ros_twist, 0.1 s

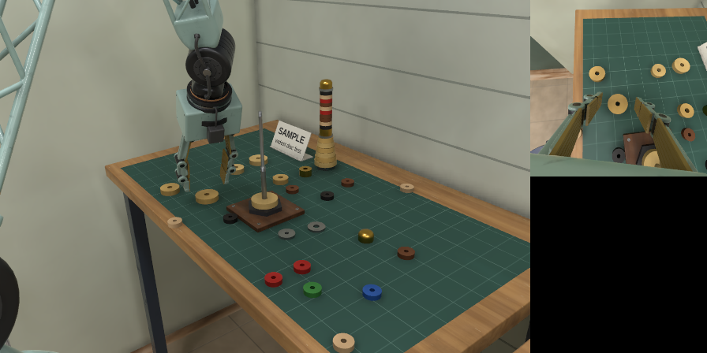R 454 -543 862, 41 -9 -91, -23 -97 0, 82. Camera -501 -74 1343, 75 -50 -42, -57 -82 -4

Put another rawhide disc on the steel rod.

twist: {linear: {x: -0.002, y: 0.002, z: -0.048}, angular: {x: 0.00, y: 0.00, z: 0.00}}
gripper: {position: 0.082}
